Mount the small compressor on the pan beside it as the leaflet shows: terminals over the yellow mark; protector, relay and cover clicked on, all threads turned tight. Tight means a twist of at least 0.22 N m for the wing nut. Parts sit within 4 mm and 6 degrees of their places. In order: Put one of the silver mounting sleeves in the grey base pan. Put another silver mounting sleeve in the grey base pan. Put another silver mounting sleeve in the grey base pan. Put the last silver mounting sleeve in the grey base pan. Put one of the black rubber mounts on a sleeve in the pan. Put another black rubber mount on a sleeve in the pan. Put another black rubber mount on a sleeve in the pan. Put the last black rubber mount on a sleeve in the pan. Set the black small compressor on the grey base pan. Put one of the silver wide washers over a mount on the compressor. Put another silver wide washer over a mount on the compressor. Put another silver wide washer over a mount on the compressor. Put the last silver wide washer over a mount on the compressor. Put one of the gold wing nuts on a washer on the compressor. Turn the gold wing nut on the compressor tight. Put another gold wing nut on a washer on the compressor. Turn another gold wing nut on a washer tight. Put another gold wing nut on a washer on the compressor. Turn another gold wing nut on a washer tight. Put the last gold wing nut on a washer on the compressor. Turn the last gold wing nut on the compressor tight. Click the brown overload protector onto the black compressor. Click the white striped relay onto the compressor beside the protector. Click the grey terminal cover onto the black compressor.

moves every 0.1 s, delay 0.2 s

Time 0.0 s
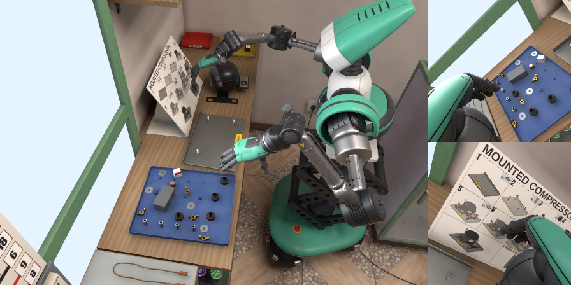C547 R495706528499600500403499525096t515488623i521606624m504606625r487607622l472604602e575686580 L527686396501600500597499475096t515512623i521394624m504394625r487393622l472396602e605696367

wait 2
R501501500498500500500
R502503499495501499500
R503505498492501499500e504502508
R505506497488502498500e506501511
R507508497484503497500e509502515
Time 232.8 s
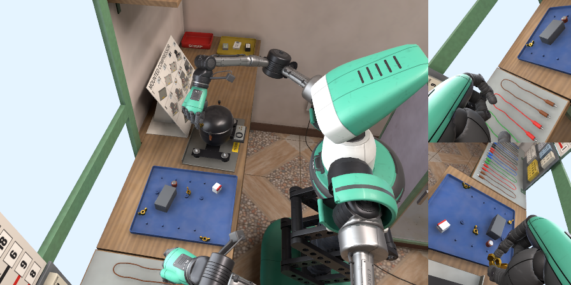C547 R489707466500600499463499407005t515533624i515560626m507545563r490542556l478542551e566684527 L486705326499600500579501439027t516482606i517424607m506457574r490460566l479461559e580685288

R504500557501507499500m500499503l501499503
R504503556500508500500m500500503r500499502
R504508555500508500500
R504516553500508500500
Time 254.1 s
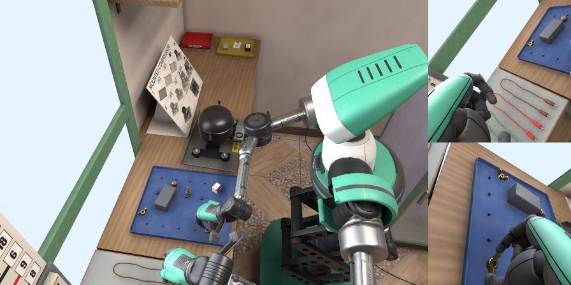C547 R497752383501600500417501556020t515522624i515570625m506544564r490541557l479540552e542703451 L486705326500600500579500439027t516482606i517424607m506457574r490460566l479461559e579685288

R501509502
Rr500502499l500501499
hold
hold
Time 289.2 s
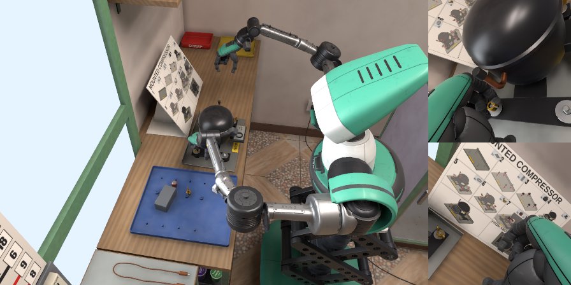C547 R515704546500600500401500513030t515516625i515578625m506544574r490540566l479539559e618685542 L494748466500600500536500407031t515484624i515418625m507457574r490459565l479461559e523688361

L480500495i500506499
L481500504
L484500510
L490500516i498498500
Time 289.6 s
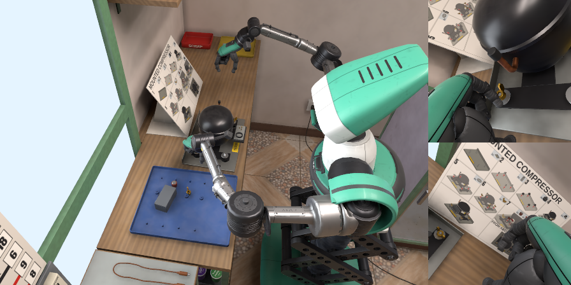C547 R515704546500600500401500513030t515516625i515578625m506544574r490540566l479539559e618685542 L488748461500600500536500407028t515484624i516426625m507457574r490460566l479461559e523689358

L496501519i498495501
L505501519i498493501e501496517
L512501516i499492501e501494511
L518500509i499493501
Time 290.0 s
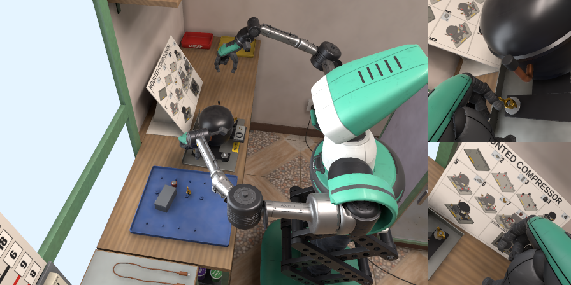C547 R515704546500600500401500513030t515516625i515578625m506544574r490540566l479539559e618685542 L485748466500600500536500407026t515484624i515429624m507457574r490460566l479461559e524691365

L521499502i500495500
L519499493
L515499488i502500500
L506500483i502503500
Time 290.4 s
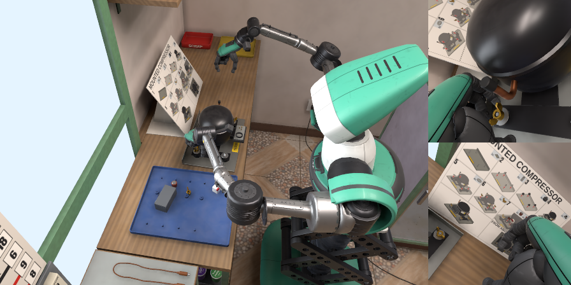C547 R515704546500600500401500513030t515516625i515578625m506544574r490540566l479539559e618685542 L491749470500600500536500407031t515484624i513418625m507457574r490460566l479461559e524689367

L500500481i502505500
L492500482i501507500
L486500486i501508500
L481500493i500509500
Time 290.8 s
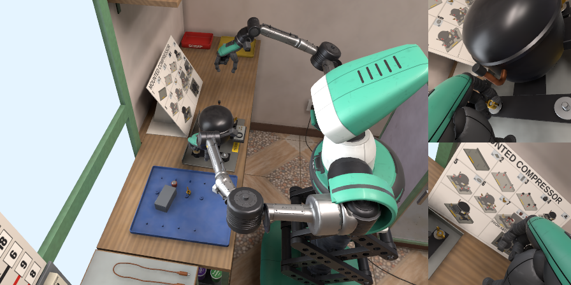C547 R515704546500600500401500513030t515516625i515578625m506544574r490540566l479539559e618685542 L493749464500600500536500407032t515484624i515416625m507457574r490460566l479461559e523688360

L480500500
L482500508i498503500
L487501514i498499500
L494501518i498496500
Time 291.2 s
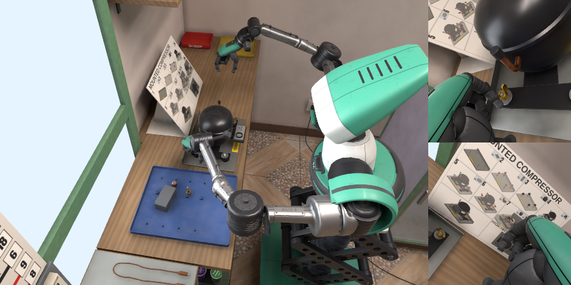C547 R515704546500600500401500513030t515516625i515578625m506544574r490540566l479539559e618685542 L488749461500600500536500407027t515484624i517426625m507457574r490460566l479461559e523690359

L502500519i498494500e502497517
L510500516i499492500
L516500512i499492500
L520500505i500493500
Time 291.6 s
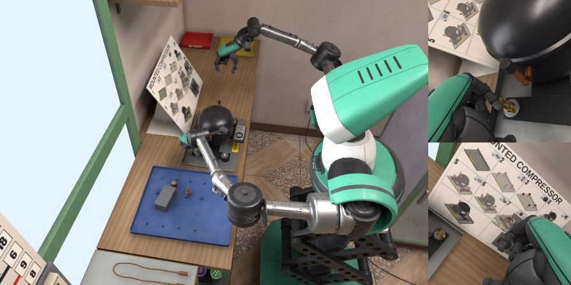C547 R515704546500600500401500513030t515516625i515578625m506544574r490540566l479539559e618685542 L485749467500600500536500407026t515484624i515428625m507457574r490460566l479461559e524690366

L520499497
L516499489i502499500
L511500484
L503500482500500500500i502504501
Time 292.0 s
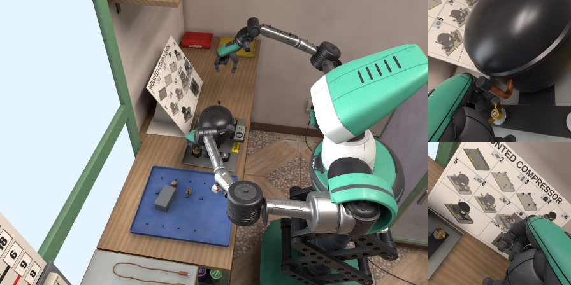C547 R515704546500600500401500513030t515516625i515578625m506544574r490540566l479539559e618685542 L492749469500600500536500407032t515484624i513417625m507457574r490460566l479461559e523689366

L495500482i501506501
L488500485i501508500
L483501490i500509500
L480501497e500501506
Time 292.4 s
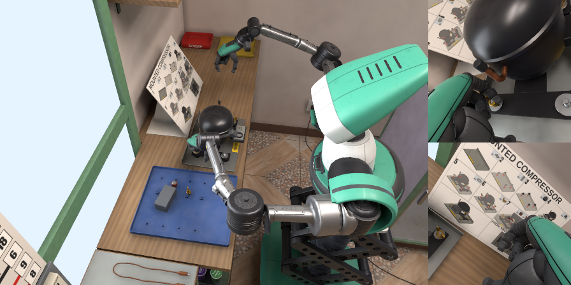C547 R515704546500600500401500513030t515516625i515578625m506544574r490540566l479539559e618685542 L493749463500600501536501407032t515484624i516417626m507457574r490460566l479461559e523688359

L480500504i499505499
L485500512i498501499
L491501517i498498500
L500501519i498494501
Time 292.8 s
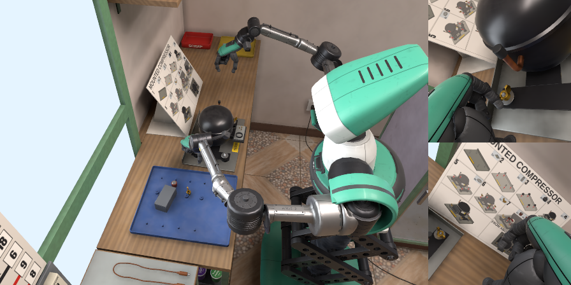C547 R515704546500600500401500513030t515516625i515578625m506544574r490540566l479539559e618685542 L486749462500600500536500407026t515484624i517429625m507457574r490460566l479461559e523689360

L507500518i498492501
L514500514i499491501
L518500508i500493500
L520500500i501495500
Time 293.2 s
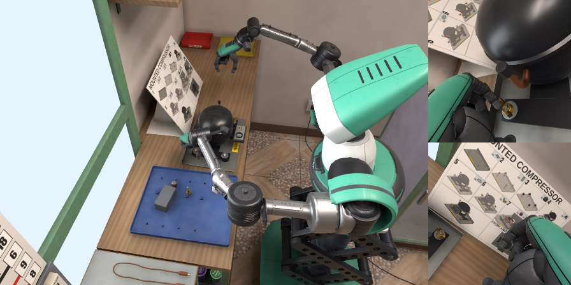C547 R515704546500600500401500513030t515516625i515578625m506544574r490540566l479539559e618685542 L486749469500600500536500407028t515484624i514426625m507457574r490460566l479461559e524690367

L518500493e499492487
L512500488
L506501484i501504500
L500501484i501506500
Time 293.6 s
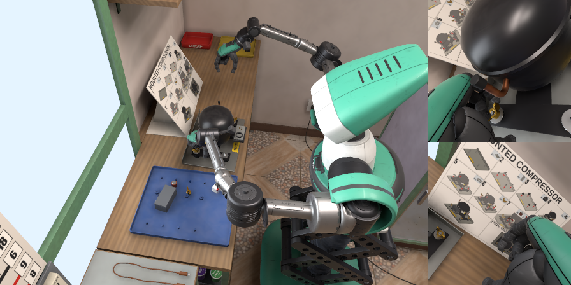C547 R515704546500600500401500513030t515516625i515578625m506544574r490540566l479539559e618685542 L493750468500600500537500407032t515484624i514416625m507457574r490460566l479461559e523688365

L496501485i501509500
L495500488i501513500
L496500490i500516500
L495500490i499518499
